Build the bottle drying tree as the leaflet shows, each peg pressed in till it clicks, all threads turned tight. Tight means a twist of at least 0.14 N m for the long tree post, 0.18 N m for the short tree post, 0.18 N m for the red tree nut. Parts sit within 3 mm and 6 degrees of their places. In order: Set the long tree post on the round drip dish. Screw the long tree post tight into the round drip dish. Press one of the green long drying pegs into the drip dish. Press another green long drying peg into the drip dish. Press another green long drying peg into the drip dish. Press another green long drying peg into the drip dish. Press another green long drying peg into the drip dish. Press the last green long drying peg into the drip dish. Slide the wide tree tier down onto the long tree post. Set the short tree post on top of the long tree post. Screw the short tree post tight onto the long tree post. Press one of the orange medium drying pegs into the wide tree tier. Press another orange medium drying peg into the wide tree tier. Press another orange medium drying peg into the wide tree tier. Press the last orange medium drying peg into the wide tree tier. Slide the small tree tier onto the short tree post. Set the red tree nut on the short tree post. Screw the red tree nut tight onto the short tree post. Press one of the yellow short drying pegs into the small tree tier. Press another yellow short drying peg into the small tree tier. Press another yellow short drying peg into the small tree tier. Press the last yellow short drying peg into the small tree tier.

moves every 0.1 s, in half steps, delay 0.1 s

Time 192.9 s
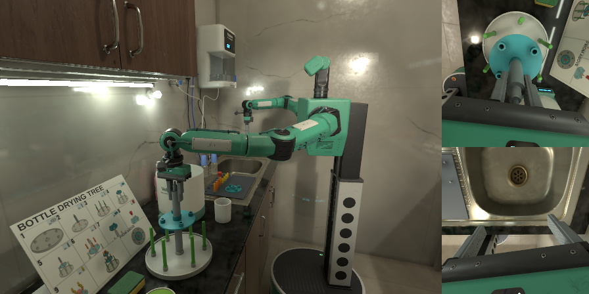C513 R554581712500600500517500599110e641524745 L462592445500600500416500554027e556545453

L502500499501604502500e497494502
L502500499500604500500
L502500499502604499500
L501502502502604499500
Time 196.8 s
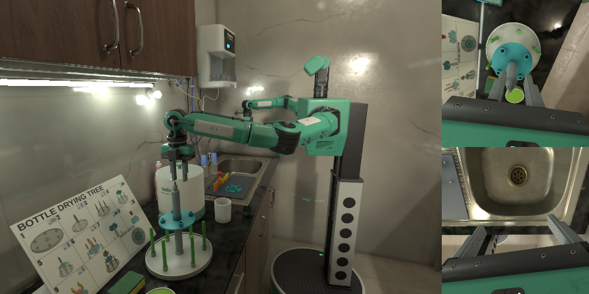C513 R554581712500600500517500599110e642524745 L468576456499600500598501478026e561539447

L567534614502466499500
L569538617502466499500
L568538615501464497500
L567538616501464497500
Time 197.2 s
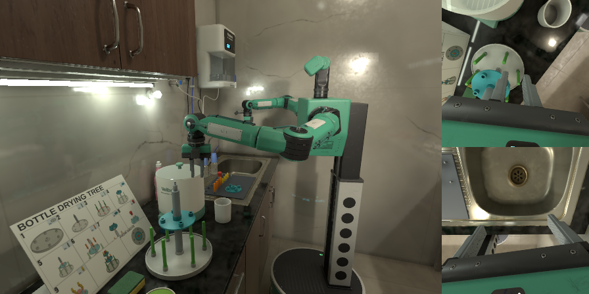C513 R554581712500600500517500599110e641524745 L482583480499600499600501505026e567543442

L561538619502464499500e496514505
L556540622502464499500
L547542623502466499500
L538542626502466499500
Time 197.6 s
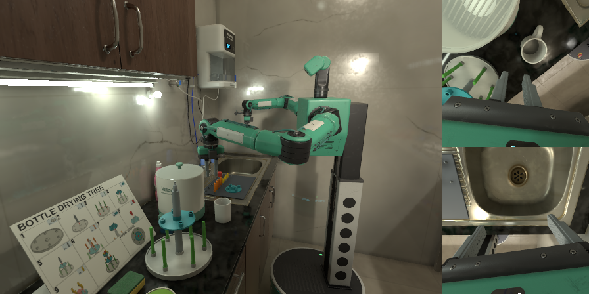C513 R554581712500600500517500599110e641524745 L494592506499600500595501531026e565547445

L527542628502464499500
L520544628502464499500
L508544628500464500500e437530574
L500542626500464500500e436528584
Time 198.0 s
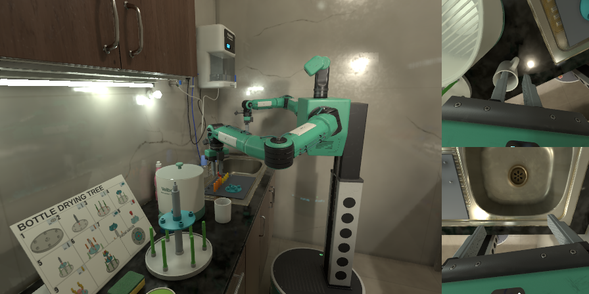C513 R554581712500600500517500599110e641524745 L498602534500600500583500555026e552554458

L491540626501466502500e438532595
L487542626503466501500e444536601
L484542626503464501500e449536609
L483542624500464500500e454532615
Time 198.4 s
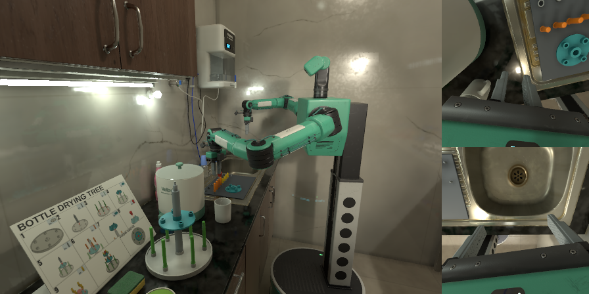C513 R554581712500600500517500599110e642524745 L495611562500600500566500575026e540561480

L485550609500464500500e467532605
L488562586501464502500
L493562551501466502500
L497552518501466502500
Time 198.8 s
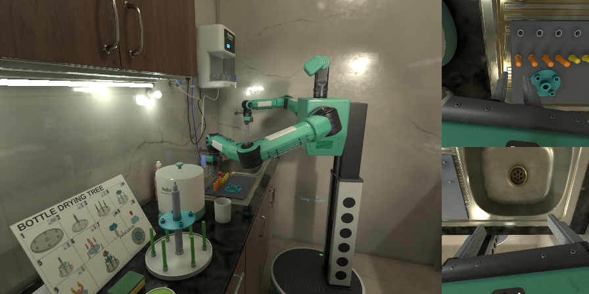C513 R554581712500600500517500599110e642524745 L492623582500600500544500590026e536568498

L500532500501474502500
hold
L501500497
hold
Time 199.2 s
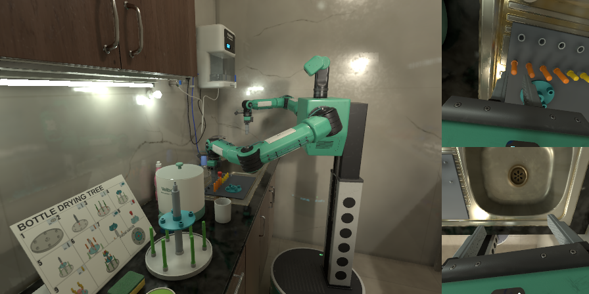C513 R554581712500600500517500599110e642524745 L492628582500600500533500594026e537571499

hold
hold
L502498496
L503498493
hold
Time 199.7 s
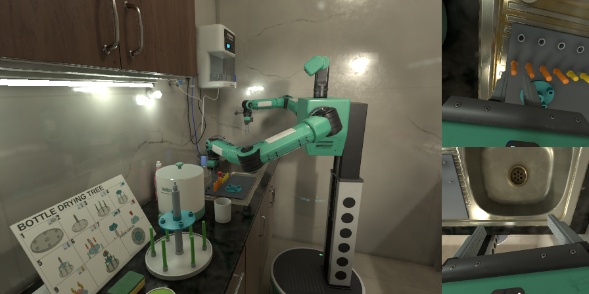C513 R554581712500600500517500599110e642524745 L492628582500600500533500594026e537571499

L501498495
hold
hold
L502516499
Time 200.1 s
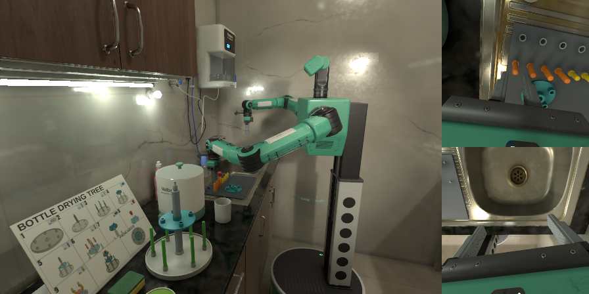C513 R554581712500600500517500599110e642524745 L492628581500600500533500594026e537571498

L502534499
L501540497
L499534498
L502520499
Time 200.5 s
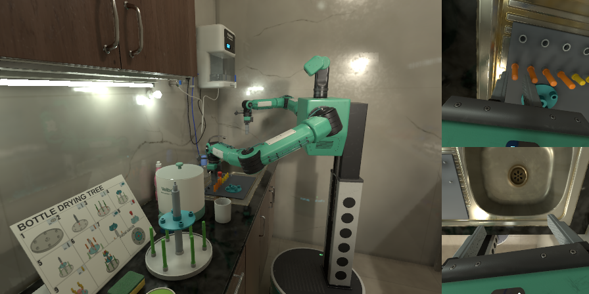C513 R554581712500600500517500599110e642524745 L492635581500600500533500594026e538575500

hold
L501498497
L501498497500500500474
hold
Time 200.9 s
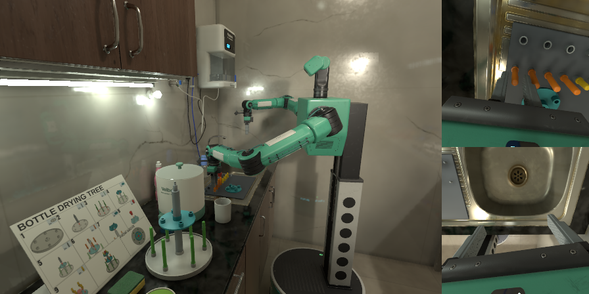C513 R554581712500600500517500599110e642524745 L492636582500600500533500594024e538575500

hold
hold
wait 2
L502478499
L502456496501502502500
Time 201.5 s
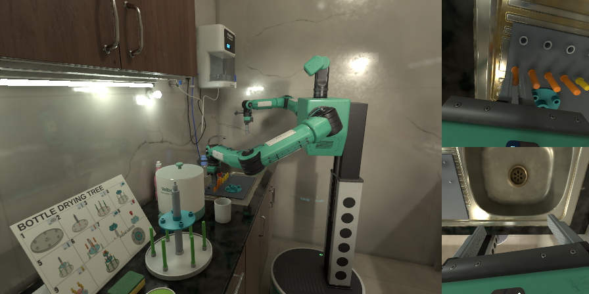C513 R554581712500600500517500599110e642524745 L492636582500600500534500594010e538574500

L501434495501504502500e489468490
L505422488500504500500e487460487
L505408469
L507402445500504500500
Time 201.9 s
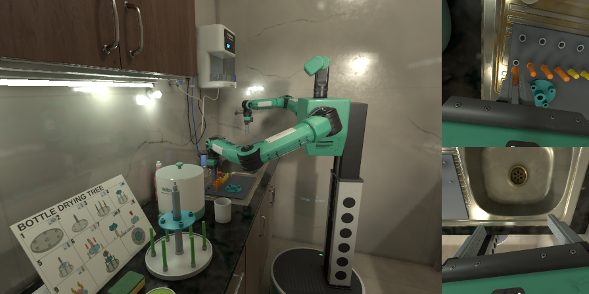C513 R554581712500600500517500599110e642524745 L492621580499600500536500593010e536567495

L511414417
L514436394501504497500
L516458381
L514470375500502500500e545474404
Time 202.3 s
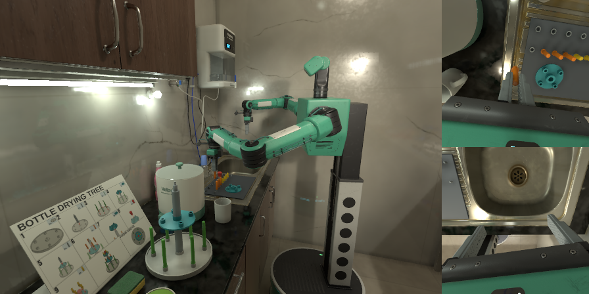C513 R554581712500600500517500599110e642524745 L494605561499600501538499592010e541560477

L512476375500502500500
L504474374499504498500
L496476375499504498500
L487478375
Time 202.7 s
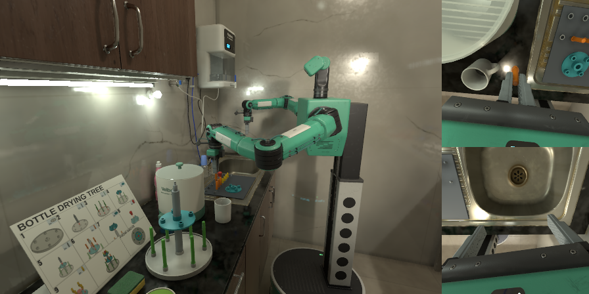C513 R554581712500600500517500599110e642525745 L495599534500600501541500591010e553555458

L477478379500502500500
L466476380498504501500e535474461
L455476385498504501500
L445478388
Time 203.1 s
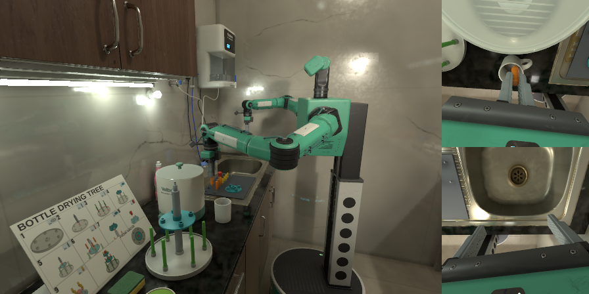C513 R554580712500600500517500599110e641524745 L489595508499600501543500590010e562550448

L438480392500502500500
L433480395500504500500
L432480396498504501500
L433480398e472482524
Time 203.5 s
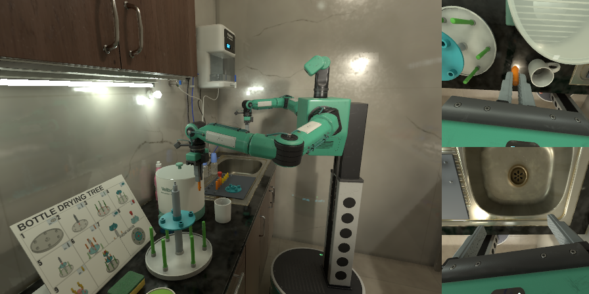C513 R554581712500600500517500599110e641524745 L475591485500600501545499589010e560548449

L434478400499502503500e465478530
L434478404499504503500e457478542
L444482417498504501500
L455490436
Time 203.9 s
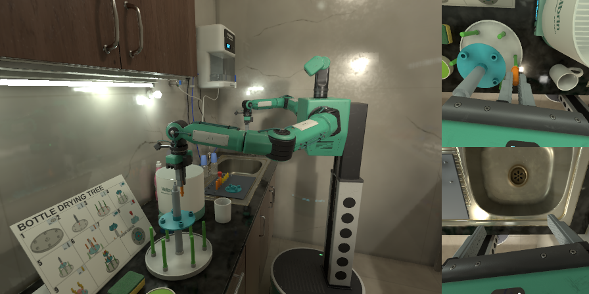C513 R554581712500600500517500599110e642525745 L460587463500600502547499588010e552543456

L477516465497502502500
L494536490497504502500
L503530501
hold
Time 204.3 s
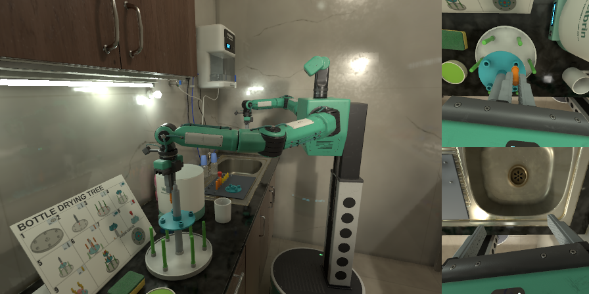C513 R554581712500600500517500599110e642525745 L456591456499600500549500587010e550544459

hold
hold
hold
hold
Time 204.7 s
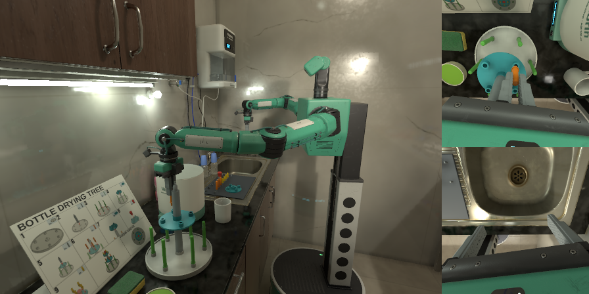C513 R554581712500600500517500599110e642525745 L456591457499600500549500587010e550544459

L502498503
L503498505
hold
hold
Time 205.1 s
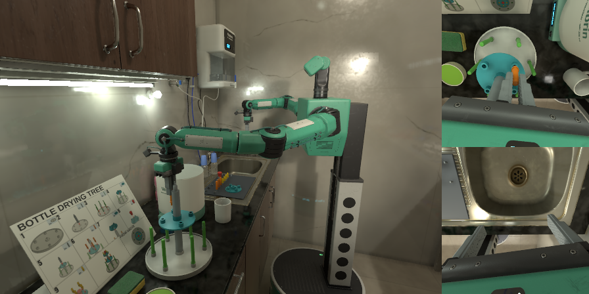C513 R554581712500600500517500599110e642525745 L455591457499600500549500587010e550544459

L507508496
L512518493
L511520496
L508516498
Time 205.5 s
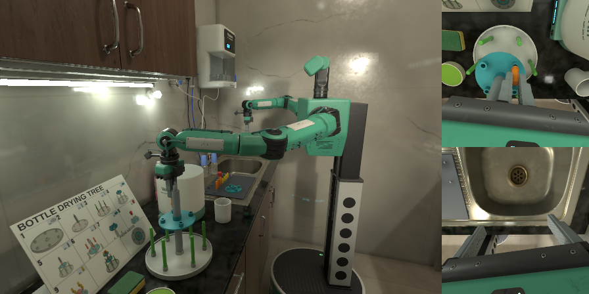C513 R554581712500600500517500599110e642525745 L457595457499600500549500587010e551546458

L504516500
L503514501
hold
hold
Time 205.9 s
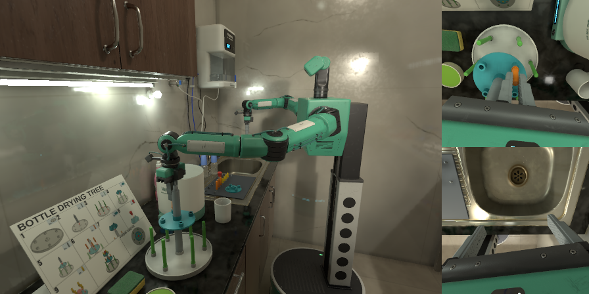C513 R554581712500600500517500599110e642524745 L457597457499600500549501587010e551547458

hold
L503516498
L503526498
L503528498
L503534498
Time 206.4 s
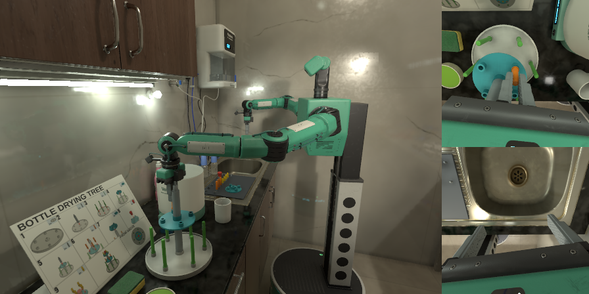C513 R554581712500600500517500599110e641524745 L457598457498600500549501587010e551548458

L502534499
hold
L503518498
L503508498
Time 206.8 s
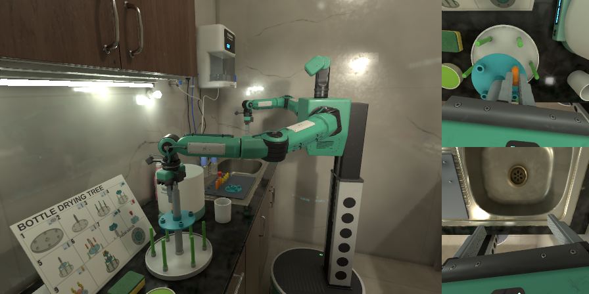C513 R554581712500600500517500599110e641524745 L457599457498600500549501587010e551548458

L503500498
L504494500
L504492500
hold
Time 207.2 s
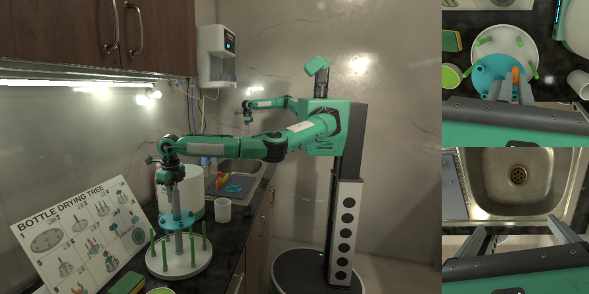C513 R554581712500600500517500599110e642525745 L457599456499600500549500587010e551548458

hold
hold
L503496501
hold
hold
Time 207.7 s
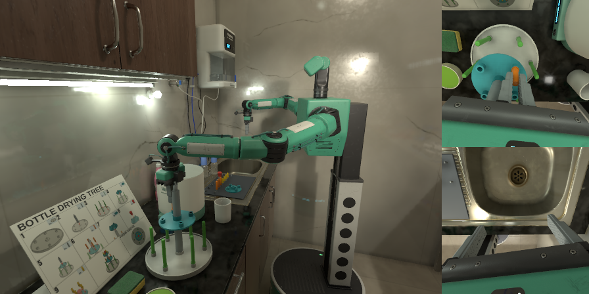C513 R554581712500600500517500599110e642525745 L457599456499600500549500587010e551548458

hold
L503498501
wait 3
L503498501500500500513
hold
hold
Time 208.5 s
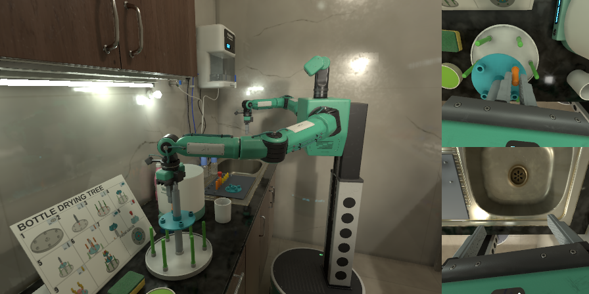C513 R554581712500600500517500599110e642524745 L457599457499600500549500587023e551548458

L504484500
L504464500500498500500
L511452510500496500500
L522454529500496500503
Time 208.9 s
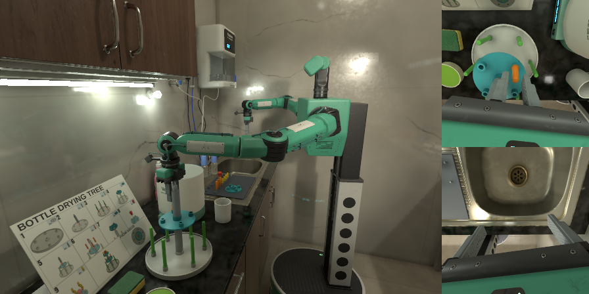C513 R554581712500600500517500599110e642524745 L457594457500600500548500588023e552546457

L540472555
L556498583500498500500
L568514599500496500500
L571518604502496499500e531516474
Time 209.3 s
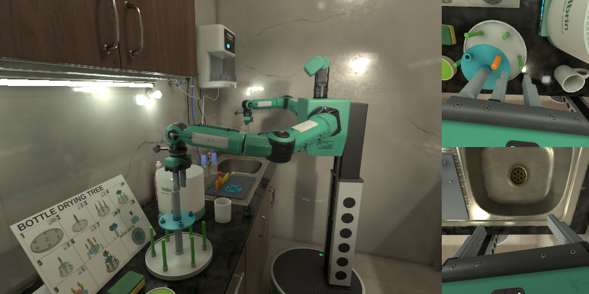C513 R554581712500600500517500599110e642525745 L466590471499600500546501589026e559548450

L572518606502496499500e520510483
L570520607e512514493
L569518608502498499500e503516501
L567518609502496499500e493516509
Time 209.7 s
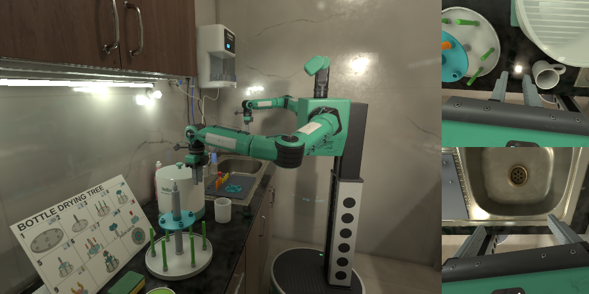C513 R554581712500600500517500599110e641524745 L481595493499600500544501590026e563551447

L560520613e482520520
L553520617502498499500e472522531
L543522619502498499500e463524540
L535520621502496499500e454524553
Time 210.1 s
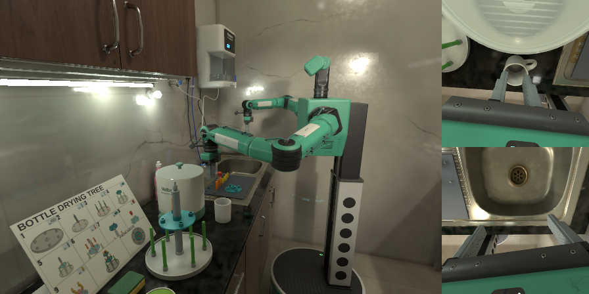C513 R554581712500600500517500599110e641524745 L493599518499600500542500591026e558555452

L526520622
L517520623500498500500
L508522623500496500500
L501520623
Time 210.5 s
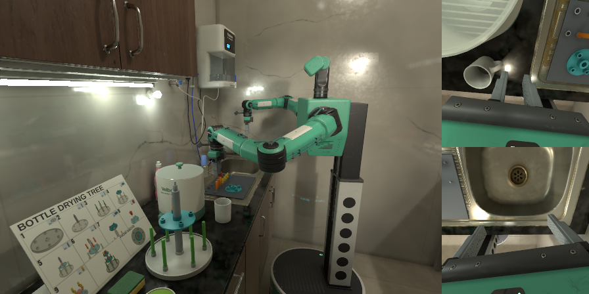C513 R554581712500600500517500599110e641524745 L498604545499600500540500592026e547561468

L495520624
L491520622501498502500e453514605
L491528619501496502500e460512605
L490538613501496502500
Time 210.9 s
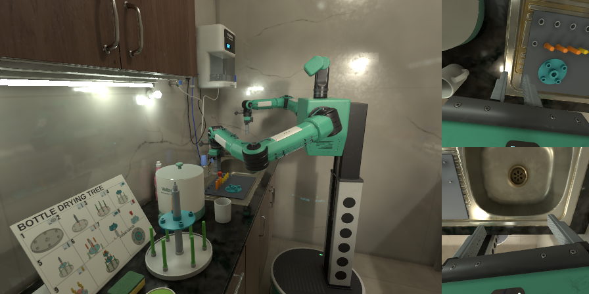C513 R554581712500600500517500599110e642525745 L496609572499600500537500593026e537565491

L491554591502496499500
L496572560
L498572529501498502500
L500556507501496502500
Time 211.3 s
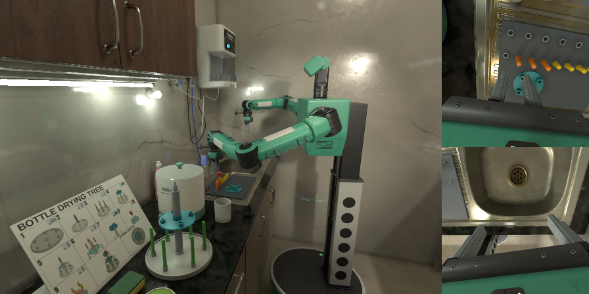C513 R554581712500600500517500599110e642525745 L495622590500600500535500594026e535571505

L501530497
L502512496
hold
hold
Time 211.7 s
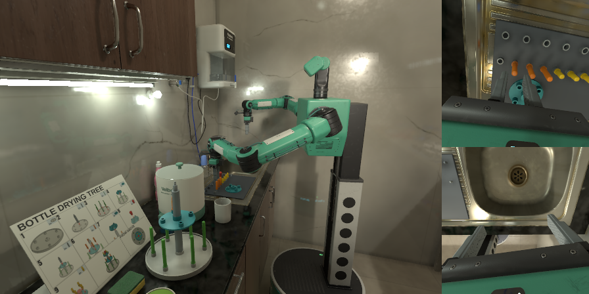C513 R554581712500600500517500599110e642525745 L495628590500600500534500594026e536574506

hold
hold
hold
L501498495
L500498493
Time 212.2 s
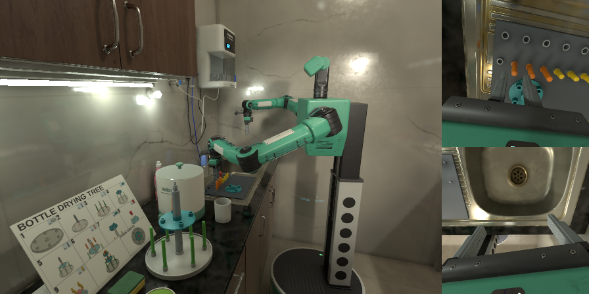C513 R554581712500600500517500599110e642525745 L495628590500600500534500594026e536574505

L501498495
hold
hold
L502516499
L502534499
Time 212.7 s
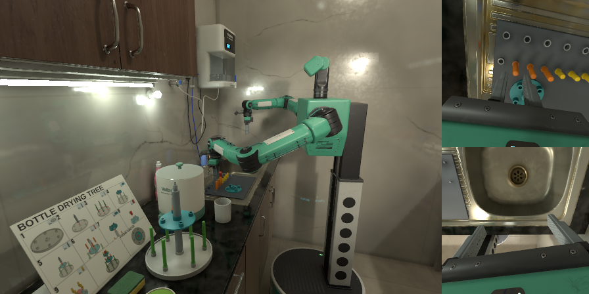C513 R554581712500600500517500599110e642525745 L495628590500600500534500594026e536574505

L503540498
L503532498
L502518499
hold
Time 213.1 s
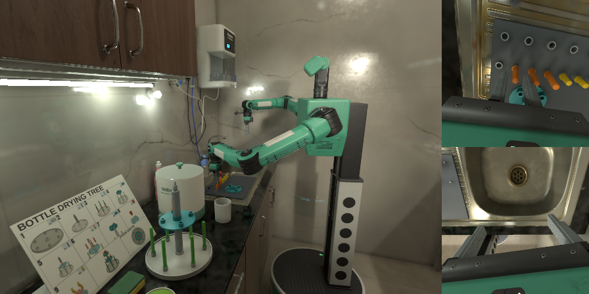C513 R554581712500600500517500599110e642525745 L495636590500600500534500594026e538577506

hold
L503498498501500502473
Le497492502
L502498496500500500500
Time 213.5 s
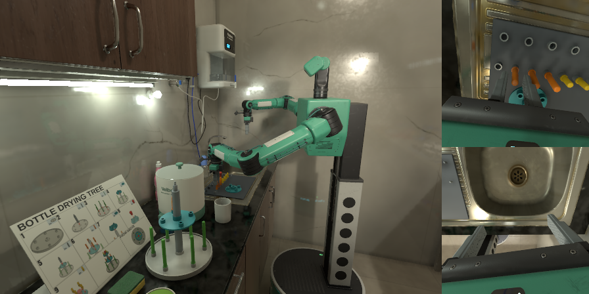C513 R554581712500600500517500599110e642525745 L495636590499600500534500594011e537577506

hold
L501498497
hold
hold
hold
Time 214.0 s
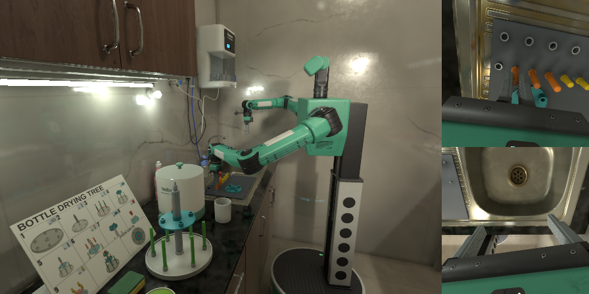C513 R554581712500600500517500599110e642524745 L495636590499600500534500594010e537576506

L502478499500514500500
L501454497500528500500
L501432495500532500500
L505418485500532500500
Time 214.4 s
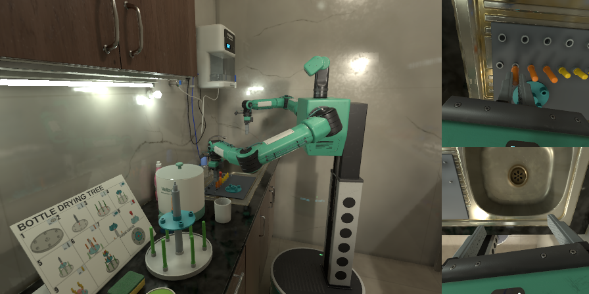C513 R554581712500600500517500599110e642524745 L495628590499600500548500587010e536572505

L509404464500532500500
L516400437500534500500
L523416405500534500500
L528440383499532498500e525462397
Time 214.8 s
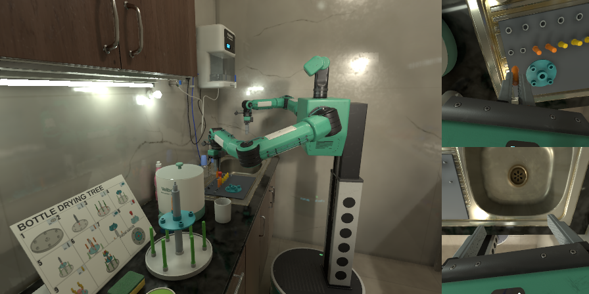C513 R554581712500600500517500599110e642524745 L497608577498600501569501573010e536563491

L530462371499532498500
L529474369499532498500
L526478368499532498500
L521478367499532498500
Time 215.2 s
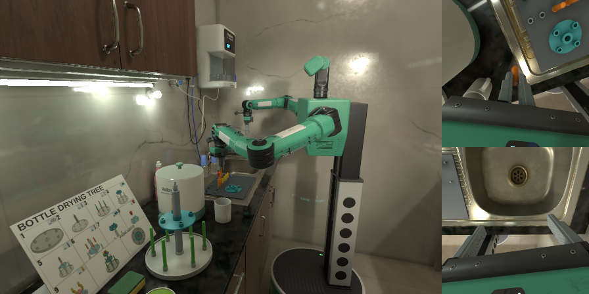C513 R554581712500600500517500599110e642525745 L503602550499600500584501554010e547557467

L514478366500532500500
L507478366500534500500
L495476366499534498500e567466428
L484476368499532498500e560466441
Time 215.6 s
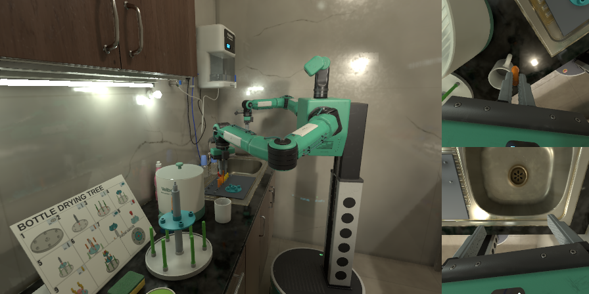C513 R554581712500600500517500599110e642524745 L504597521499600501595500531010e562551447

L472478370500532500500e551474456
L465478374500532500500e542480466
L454478376498534501500e527484479
L449478379498534501500e516490488
